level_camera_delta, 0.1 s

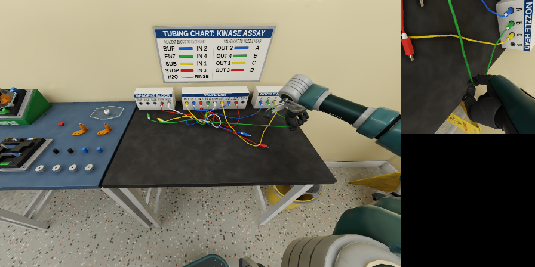R 409 429 420, 59 68 -44, 12 46 88, 0, tips 33 78 94, 29 111 121, 5 40 64, -10 37 59, -22 37 54. Base. Head -20 46. Camera 536, 0 72 69, 100 0 0

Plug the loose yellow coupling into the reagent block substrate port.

R506500500500500500500t500500501i498498501m500500500r500500501l500500500 B500500500
